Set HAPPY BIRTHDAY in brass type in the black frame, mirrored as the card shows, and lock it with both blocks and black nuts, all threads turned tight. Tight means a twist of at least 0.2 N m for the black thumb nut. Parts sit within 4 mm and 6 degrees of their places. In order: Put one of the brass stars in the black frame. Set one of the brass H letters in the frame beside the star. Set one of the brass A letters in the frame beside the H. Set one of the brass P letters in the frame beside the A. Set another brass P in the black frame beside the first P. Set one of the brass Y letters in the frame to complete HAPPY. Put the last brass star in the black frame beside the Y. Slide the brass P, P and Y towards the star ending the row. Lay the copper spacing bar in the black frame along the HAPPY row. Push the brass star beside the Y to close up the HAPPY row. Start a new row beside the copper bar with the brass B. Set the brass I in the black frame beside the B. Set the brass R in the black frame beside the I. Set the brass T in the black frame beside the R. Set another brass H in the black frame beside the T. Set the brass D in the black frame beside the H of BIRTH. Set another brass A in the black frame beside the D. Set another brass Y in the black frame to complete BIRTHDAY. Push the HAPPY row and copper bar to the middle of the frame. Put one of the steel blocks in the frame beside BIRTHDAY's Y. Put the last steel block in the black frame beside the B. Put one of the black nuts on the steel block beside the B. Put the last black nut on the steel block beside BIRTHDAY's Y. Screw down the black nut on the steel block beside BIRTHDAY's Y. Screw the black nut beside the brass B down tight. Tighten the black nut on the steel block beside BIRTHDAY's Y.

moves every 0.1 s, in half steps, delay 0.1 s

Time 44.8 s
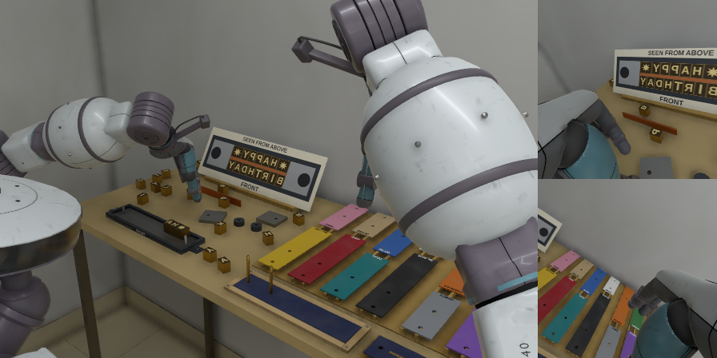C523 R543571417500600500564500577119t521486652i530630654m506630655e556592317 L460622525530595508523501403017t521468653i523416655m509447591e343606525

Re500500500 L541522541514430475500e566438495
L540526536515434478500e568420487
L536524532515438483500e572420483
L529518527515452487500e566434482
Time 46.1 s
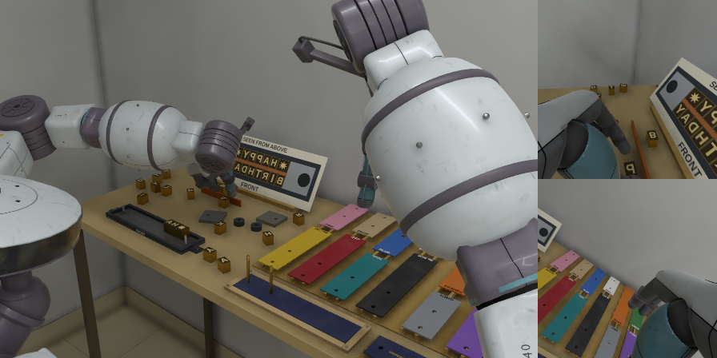C523 R543571417500600500564500577119t521486652i530630654m506630655e556593317 L472630542533583545582498443017t521468653i523416655m509446593e366586522

L500532500e498510504
L501520498
L501508498
hold
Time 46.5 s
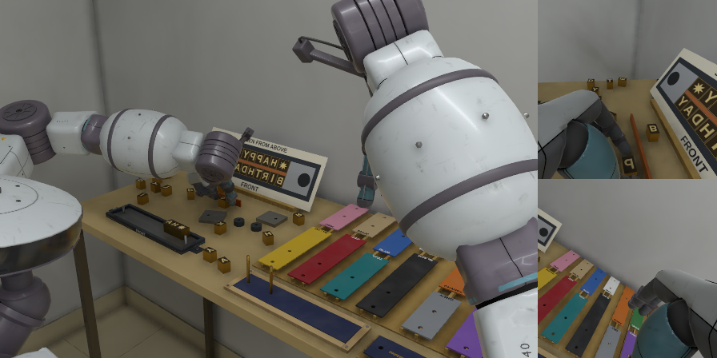C523 R543571417500600500564500577119t521486652i530630654m506630655e556593317 L472636542533583546582499443017t521468653i523416655m509446593e366588522

hold
hold
Lt500497500i500503500
Lt500494500i500505500
hold
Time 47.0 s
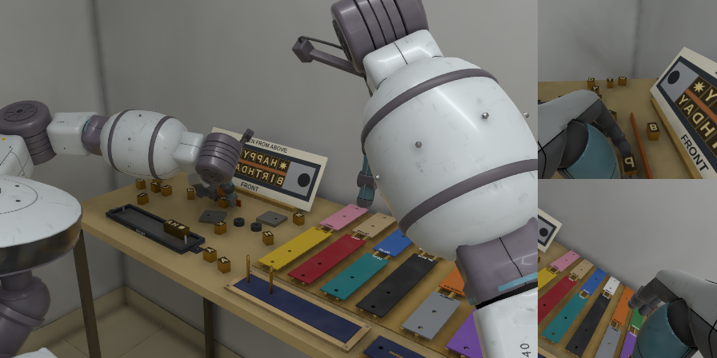C523 R543571417500600500564500577119t521486652i530630654m506630655e556593317 L472636542533583545582499443016t521468653i523416655m509446593e366588522

Li500505500
Lt500497500i500505500
Lt500501500i500501500
Lt501496499i501504499m500500499
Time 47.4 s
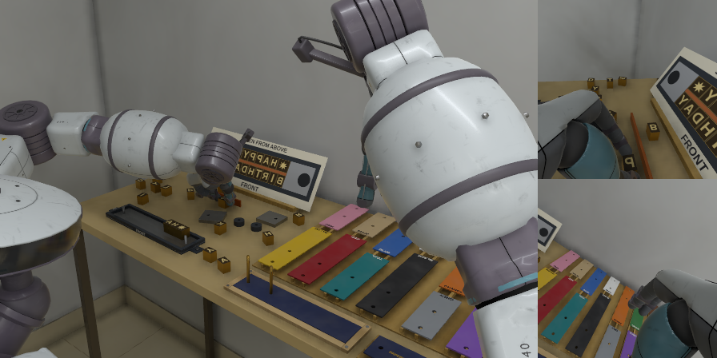C523 R543571417500600500564500577119t521486652i530630654m506630655e556593317 L472636542533583545582499443010t521464653i523422655m509446593e366588522

Lt501491498i501508498m500501496
Lt501489497i501510497
Lm500500496
L500490500t501488497i502511497m500500496
L500476500m500500496
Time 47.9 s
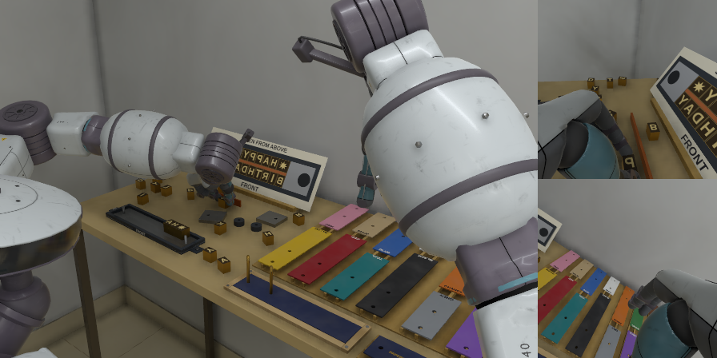C523 R543571417500600500564500577119t521486652i530630654m506630655e556593317 L472636542533583545582499443007t521462653i523423655m509446589e366588522

L500460500m500500496
L500448500m500500496e497476492
L490444493500510500500e474472490
L474446484500528500500m500500496e435486494
